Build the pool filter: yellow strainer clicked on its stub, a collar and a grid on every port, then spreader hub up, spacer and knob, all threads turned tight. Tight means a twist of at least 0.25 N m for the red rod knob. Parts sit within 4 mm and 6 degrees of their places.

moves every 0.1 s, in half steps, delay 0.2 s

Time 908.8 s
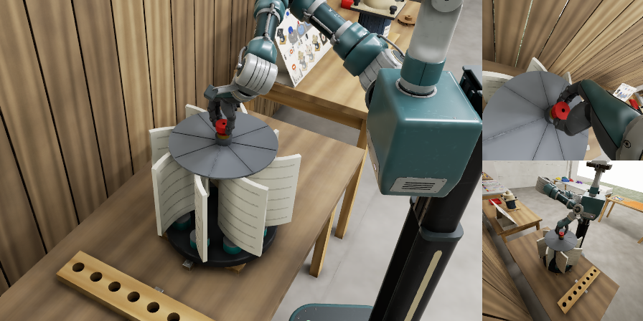C540 R492685498500600500446500584030t514523624i525566625m507569625r490542556l478542551e528614554

R504498499500480500500t500499500i500501500m500501500r500499500
R504498499500458500500i500501500r500499500
R504500497500428500500t499499500i500501500m500502500e545514557
R502500498500406500500t499499500i500502500m500503500
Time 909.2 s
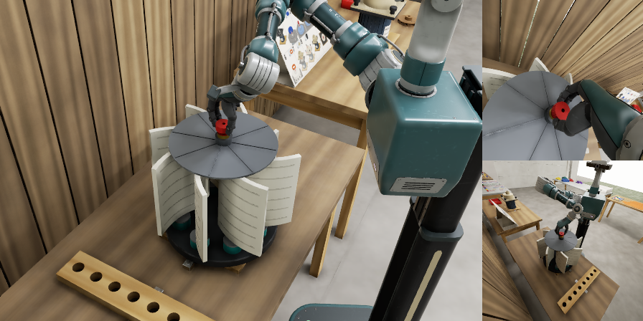C540 R492685498500600500439501579033t515521624i525568625m506570625r490542556l478542551e528615555

R502500500500398500500t498497500i500505500m500505500
R504500499500396500500t499496500i499507500m500505500r500499502l500499501e586550584
R503500495498396502500t500498500m500503500r500499506l501498505
R501498496498398502500r500499505l500498504
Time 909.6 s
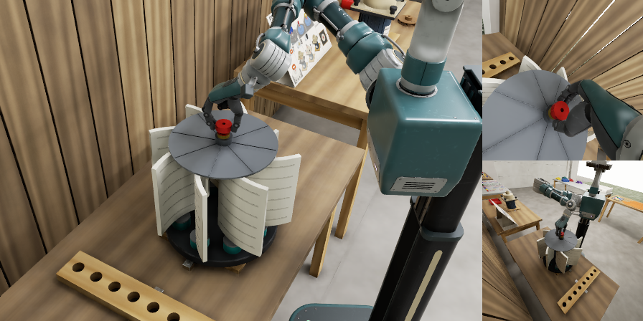C540 R492685499502600500403502526040t514518624i525572625m506574625r490542556l478542551e540620568

R502496498498404502500l501499506
R502496498498410502500r500500502e548530528
R502498498498416502500r500500502l501500504
R500498498498418502500r500500502l500500502
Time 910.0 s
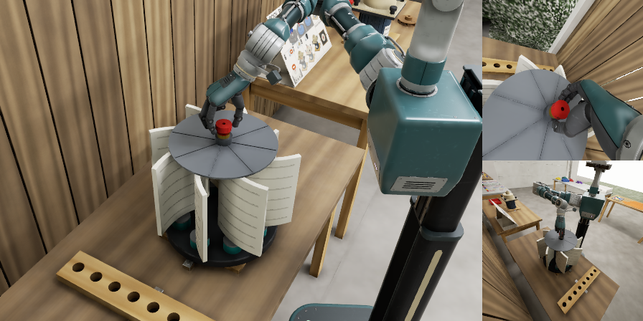C540 R492685499502600500410502457044t514517624i524576625m506576625r490541561l479539557e555630580

R500498498498416502500r500500502e492528501
R502498498500412500500r500500502e475534496
R504500497500406500500r500500502
R502500498498400500500
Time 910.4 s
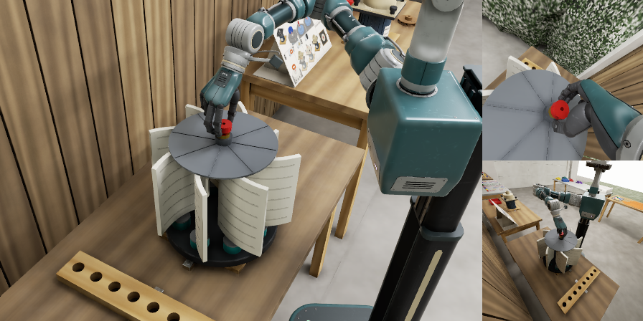C540 R492685499501600500451500413044t514517624i524576625m506576625r490541564l478539559e557634582

R502498498498396500500
R504498497500396500500
R504498497500396500500e426500450
R504500497500396500500
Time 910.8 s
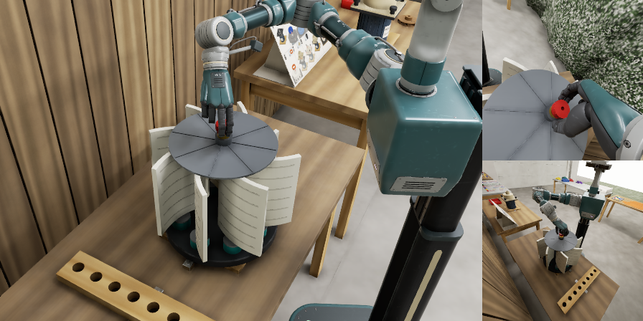C540 R492685499501600500521500402044t514517624i524576625m506576625r490541566l479539559e545638577

R504500497500398502500e433492441
R504500499502410502500e446488447
R502498500502428502500
R502498500502456500500
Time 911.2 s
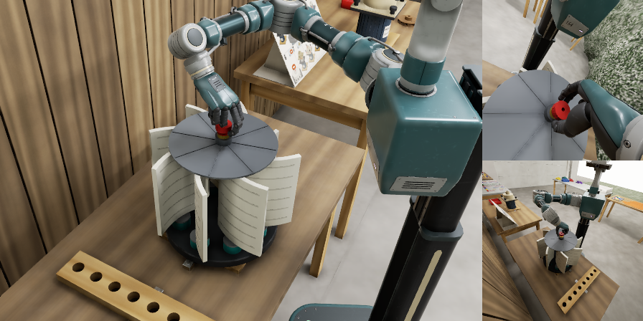C540 R492685499501600499582499442044t514517624i524576625m506576625r490541566l479539559e530638566

R502500500502482500500
R502500500
hold
hold
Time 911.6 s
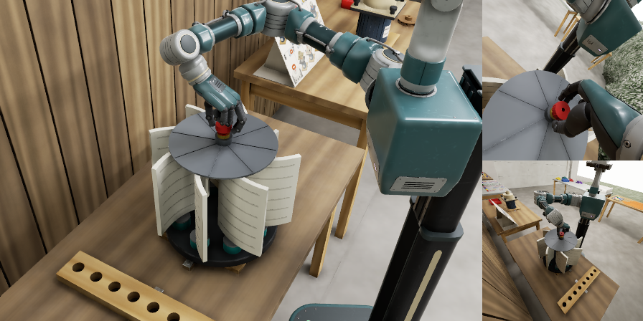C540 R492685499501600500594499466044t514517624i524576625m506576625r490541566l479539559e525637560

hold
R502498498500506500500t501505500i500495500m500495500e502494502
R502498498500512500500
R502498498500528500500t500505500i500495500m500495500
R502500498500546500500t500505500i500495500m500500499
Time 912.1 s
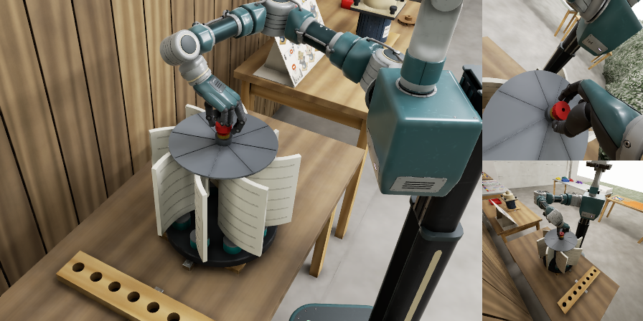C540 R492685499501600500594499465042t515518624i524575625m506575625r490541566l479539559e525637560

R502500498500570502500t500501500i500494500e542500541
R502500498500590502500t501504499i500497499m500496499
R502500500500600500500t503514497i499493498m500491498r500500498l500500498
R502500498498602500500t503523494i498489497m499488497r500500497l501500497e573500554
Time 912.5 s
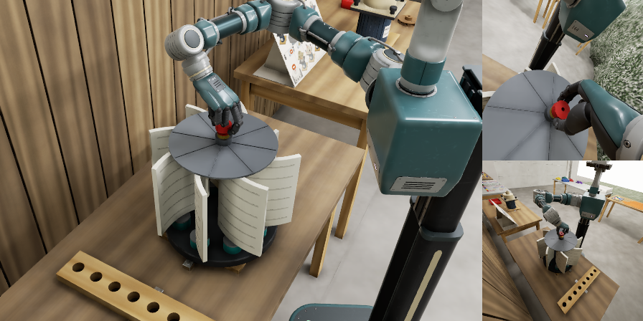C540 R492685499501600501577500437035t514522625i524570626m506573625r490541566l479539559e530637565

R499500496500602502500t504523493i498488497m499488496
R499498496500600502500t503524493i498487497m499487496r500500497l501501498
R499498496498598500500m500487496r500500497l500500498
R499498496498594502500t502523493l500500498
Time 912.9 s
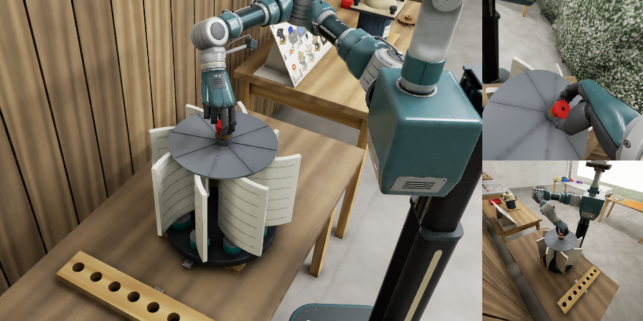C540 R492685499501600501515501401031t515525624i525570625m506571625r490541563l479539557e545636576

R498500498500590502500r500500497l500500498e546486518
R498500498500588500500
R498498498500586500500t504524493r500501497l500501498
R496500499502586502500
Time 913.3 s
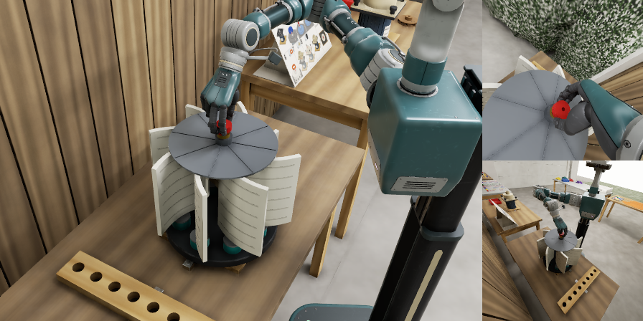C540 R493685499501600499449500414031t514524624i525568625m507571625r490540560l479540554e556636582

R496500499502588502500t508524493l500501498
R496500501502594500500i497490497r499501499e455488477
R494498503502596500500
R495498505502578502500t511524493r499501499l500501499
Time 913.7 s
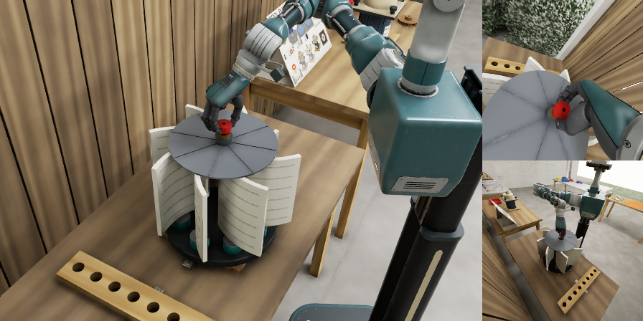C540 R493685498501600499409500459029t510524624i525566625m507571625r490541557l478541552e555632581

R497498505504554501500
R497498507504542501500
R502500500500494500500t515525493i497493498m498486496r500501500
hold
